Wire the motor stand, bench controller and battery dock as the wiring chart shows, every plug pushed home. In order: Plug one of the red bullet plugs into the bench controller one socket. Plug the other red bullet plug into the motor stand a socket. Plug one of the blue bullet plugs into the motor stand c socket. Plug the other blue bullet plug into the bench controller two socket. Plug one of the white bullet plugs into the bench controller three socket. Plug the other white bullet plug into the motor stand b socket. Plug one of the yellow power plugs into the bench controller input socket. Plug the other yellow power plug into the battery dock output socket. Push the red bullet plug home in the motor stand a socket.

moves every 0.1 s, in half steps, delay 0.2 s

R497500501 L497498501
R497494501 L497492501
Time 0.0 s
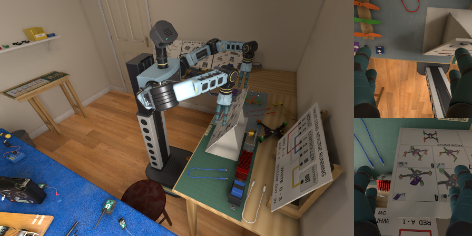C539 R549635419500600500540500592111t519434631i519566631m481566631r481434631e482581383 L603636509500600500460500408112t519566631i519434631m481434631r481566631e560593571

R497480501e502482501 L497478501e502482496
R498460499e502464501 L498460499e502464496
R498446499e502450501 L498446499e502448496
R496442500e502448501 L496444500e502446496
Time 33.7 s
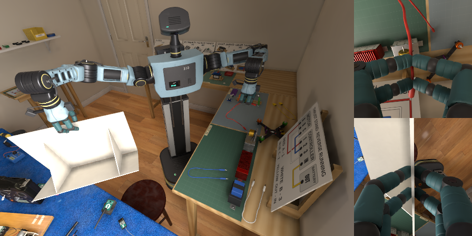C539 R387604373495599516472483594000t519494630i519506630m481506630r481494630e387572437 L585638440503600499561499579000t519505610i519493610m481494610r481507610e619590509

L429592472497494501500
L431590473497494501500
L431590473497492501500
L432590471496492500500
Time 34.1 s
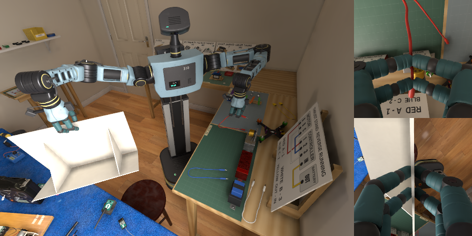C539 R387604373495599516472483594000t519494630i519506630m481506630r481494630e387572437 L572654435504600499557498582000t519505610i519493610m481494610r481507610e617588495

L434590466496492500500
L438590458496494500500
L440588453497494501500e445532409
R503496503 L443586446497494501500
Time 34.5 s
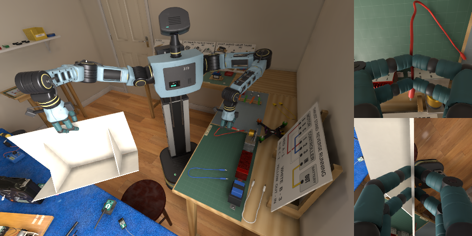C539 R387604373495599516472483594000t519494630i519506630m481506630r481494630e387572438 L560670429505600499553499585000t519505610i519493610m481494610r481507610e612591479

L451584444497492501500
L464578453496494500500
L480570462496496500500
L498560475496498500500
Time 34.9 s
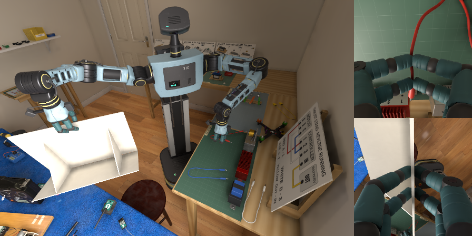C539 R387604373495599516472483594000t519494630i519506630m481506630r481494630e387572438 L550686419505600499550498587000t519505610i519493609m481494610r481506610e601597463

L509550484
L512532492497498501500
hold
Lt500494495i500509494m500509494r500491493
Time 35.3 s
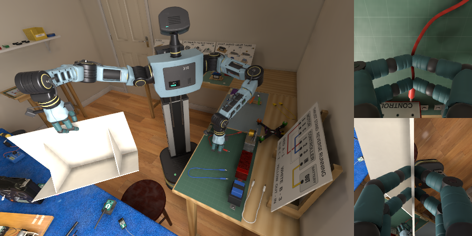C539 R387604373495599516472483594000t519494630i519506630m481506630r481494630e387572438 L548697414506600498548499588000t519505610i519493609m481494610r481506610e596604459

Lt500495497i500506496m500506496r500494495
L501500503t500496497r500495496
hold
Li500506496
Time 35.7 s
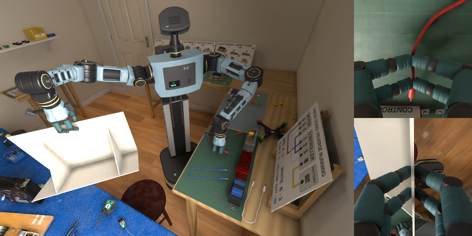C539 R387604373495599516472483594000t519494630i519506630m481506630r481494630e387572438 L549699413505600498547500588000t519505610i519493610m481494610r481507610e596606459

hold
hold
hold
hold
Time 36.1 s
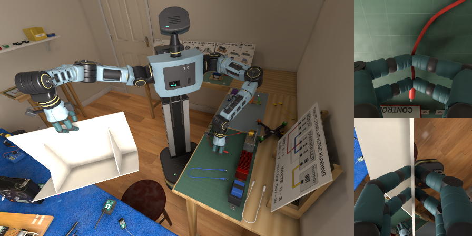C539 R387604373495599516472483594000t519494630i519506630m481506630r481494630e387572438 L549699413505600497547500588000t519505610i519493610m481494610r481507610e596606459

hold
hold
hold
L515494496499498502500
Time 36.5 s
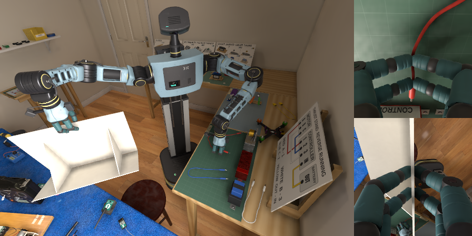C539 R387604373495599516472483594000t519494630i519506630m481506630r481494630e387572438 L549699413505600497547500588000t519505610i519493610m481494610r481507610e596606459

L528490486501496503500
L538488480502494505500
L540488479502494505500
L540488481502494505500
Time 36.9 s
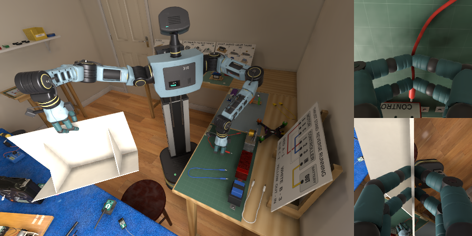C539 R387604373495599516472483594000t519494630i519506630m481506630r481494630e387572438 L552698412504600498546500589000t519505610i519493610m481494610r481507610e597605459

L536488483503494503500
L530492487e502496501
L525496489e499494497
L519502491
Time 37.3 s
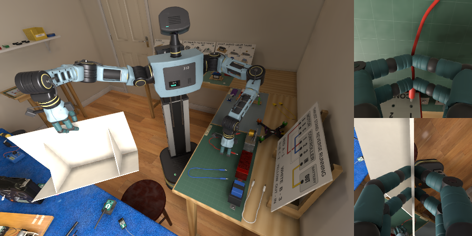C539 R387604373495599516472483594000t519494630i519506630m481506630r481494630e387572438 L559696408501600500542499591000t519505610i519493610m481494610r481507610e599605462

L516504494
L513504495
L512500497
hold
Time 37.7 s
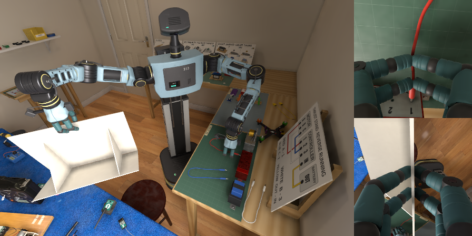C539 R387604373495599516472483594000t519494630i519506630m481506630r481494630e387572438 L562697406501600500542499591000t519505610i519493610m481494610r481507610e599605462

Lt500495497r500493495
L504500500t500495496i500507495m500507495
Lt500494495i500508494m500508494r500492493
Li500509494m500509494r500491493
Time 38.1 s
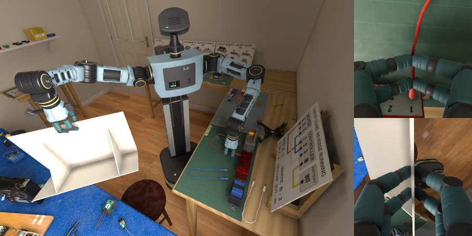C539 R386604373495599516472483594000t519494630i519506630m481506630r481494630e387572438 L562697406501600500542499591000t519505610i519493610m481494610r481507610e599605462

Lt500493495i500510493m500510493r500490492
L506500501t500491493i500512490m500512490r500488490
L512498499t500490492i500514489m500514489r500486488
L518498495
L520498494i500514488m500514488
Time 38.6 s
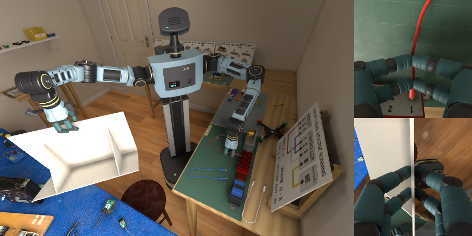C539 R387604373495599516472483594000t519494630i519506630m481506630r481494630e387572437 L563697406501600500542499591000t519505610i519493610m481494610r481507610e599605462

L520500494
L521500492
L521500492
hold
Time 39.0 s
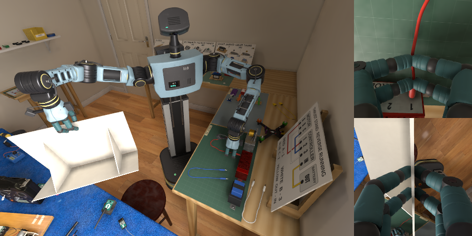C539 R386604373495599516472483594000t519494630i519506630m481506630r481494630e387572437 L564697405501600500543499590000t519504610i519493610m481494609r481506610e600605462

hold
Rm500458457r500540464 L512500499
L506500501
L503500503
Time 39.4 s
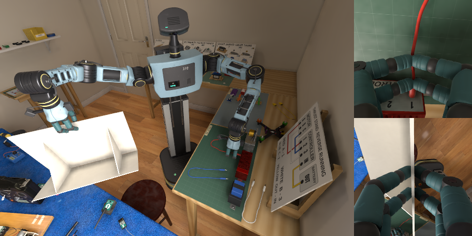C539 R386604373495599516472483594000t519494630i519506630m481506630r481494630e388572437 L565697404502600500543499590000t519504610i519493610m481494610r481506610e600605462

L500500504
hold
hold
hold
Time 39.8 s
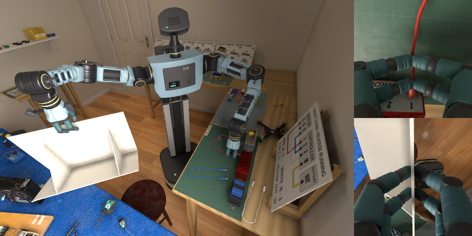C539 R387604373495599516472483594000t519494630i519506630m481506630r481494630e388572437 L565697405502600500542499591000t519504610i519493610m481494609r481506610e600605462

L500498504
L498498505
hold
L498500505t500493494i500511492m500510492r500489491
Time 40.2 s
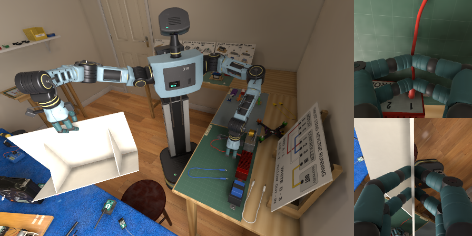C539 R387604373495599516472483594000t519494630i519506630m481506630r481494630e388572437 L564697405502600500542499591000t519504610i519493610m481494610r481506610e600605462

Lt500495496i500507495m500507495r500493494
Lt500494496i500508494m500508494r500492494
Lt500493495i500509493m500509493r500491493
L501498503t500492494i500511492m500510492r500489491
hold
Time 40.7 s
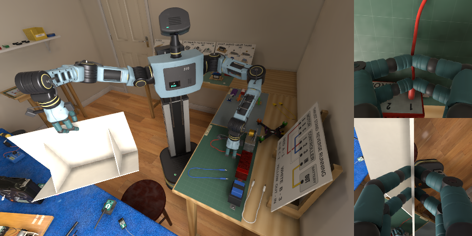C539 R387604373495599516472483594000t519494630i519506630m481506630r481494630e387572438 L564697405501600500542499591000t519505610i519493610m481494610r481507610e600605462

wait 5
Ri500459457
Rt500526484i500460457m500459457r500539464
Rt500525484i500459457 Lt500495495i500508493m500508493r500492493
Lt500502497i500501496m500500496r500499496
Lt500509499i500493499m500492499r500507499
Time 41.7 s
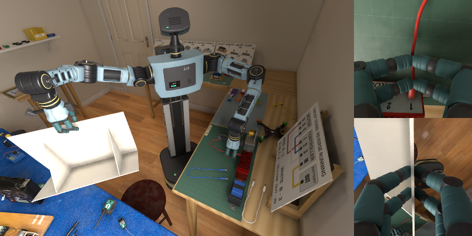C539 R387604373495599516472483594000t519494630i519506630m481506630r481494630e387572438 L564697405501600500542499591000t519505610i519493610m481494609r481507610e600605462

Lt500511500i500490500m500490500r500509499
L501498503m500490501r500510500
Li500495501m500495501r500506501
Lr500502500
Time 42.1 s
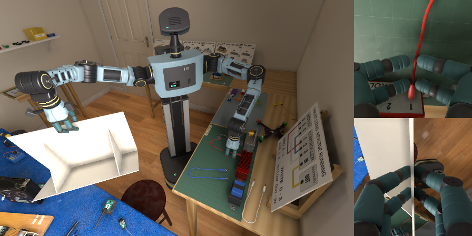C539 R387604373495599516472483594000t519494630i519506630m481506630r481494630e387572438 L564697405501600500542499591010t519514609i519487609m481487609r481513609e600605462

hold
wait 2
L496484505
L489462510
L487448523500492500500
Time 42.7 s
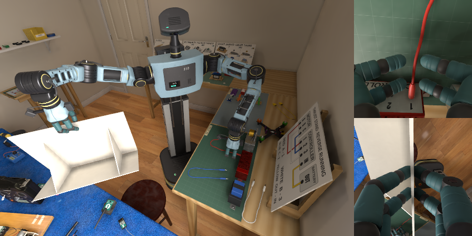C539 R387604373495599516472483594000t519494630i519506630m481506630r481494630e387572438 L564697405501600500542499591016t519516609i519484609m481484609r481516609e600605462

Rt500526484i500459458m500458457r500540463 L492448542500484500500
L504464572499466502500
L517484607499450502500e553484568
L531504629501436503500e559492586
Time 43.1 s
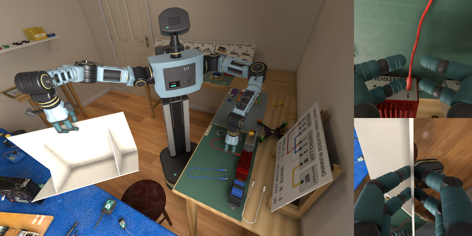C539 R387604373495599516472483594000t519494630i519506630m481506630r481494630e387572438 L562689409502600500537500593016t519516609i519484609m481484609r481516609e604600467

L543516636502432501500e556502598
L548524627502434501500e548510601
L547526609502440501500e539516602
L542524587501452503500e526524589
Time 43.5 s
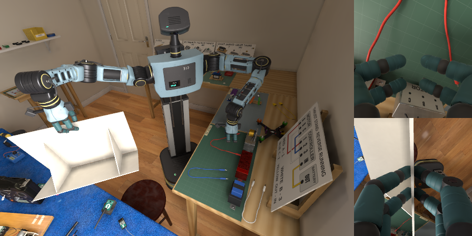C539 R387604373495599516472483594000t519494630i519506630m481506630r481494630e387572438 L566689428501600499506501600016t519516609i519484609m481484609r481516609e612599479

L536522567502462501500e520522577
L526516545502476501500
hold
L505502509
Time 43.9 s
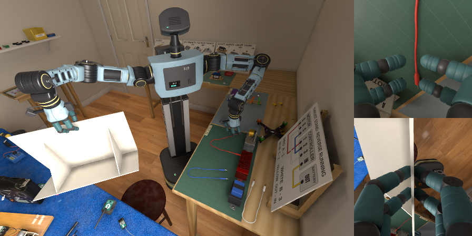C539 R387604373495599516472483594000t519494630i519506630m481506630r481494630e388572437 L574693444500600499474501597016t519516609i519484609m481484609r481516609e618603497

hold
hold
L501502503
L507518499
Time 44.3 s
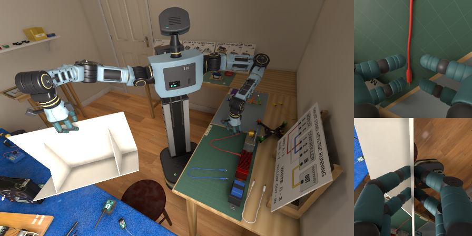C539 R387604373495599516472483594000t519494630i519506630m481506630r481494630e388572437 L575694447500600500469500595016t519516609i519484609m481484609r481516609e619604500

L511536494500498500500
L512542492
L509538495
L504532500
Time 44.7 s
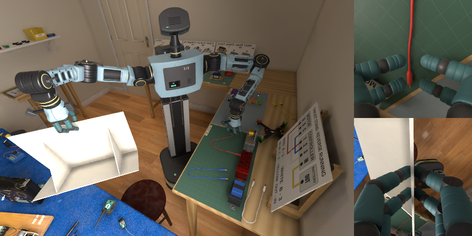C539 R387604373495599516472483594000t519494630i519506630m481506630r481494630e387572437 L576697446500600500469500595016t519516609i519484609m481484609r481516609e618604498

L501530503
L501520503
hold
hold
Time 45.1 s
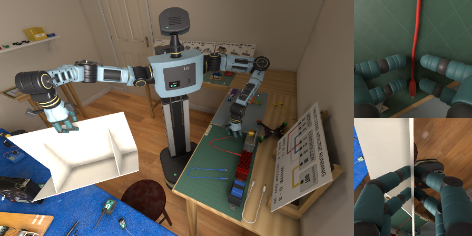C539 R387604373495599516472483594000t519494630i519506630m481506630r481494630e387572437 L577704446500600500468500595016t519516609i519484609m481484609r481516609e617607495

hold
Lt500495500i500505500m500505500r500495500
hold
hold
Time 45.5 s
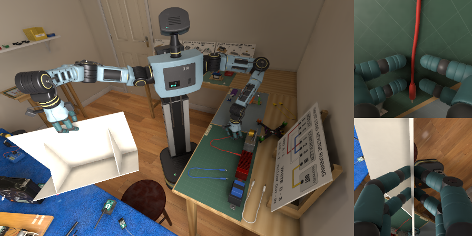C539 R387604373495599516472483594000t519494630i519506630m481506630r481494630e388572437 L577704445500600500468500595015t519516609i519484609m481484609r481516609e617607495

Lt500496501i500504501m500504501r500496501
Lt500496501i500504501m500504501r500496501
Lt500496501i500504501m500504501r500496501
Lt500495500i500505500m500505500r500495500
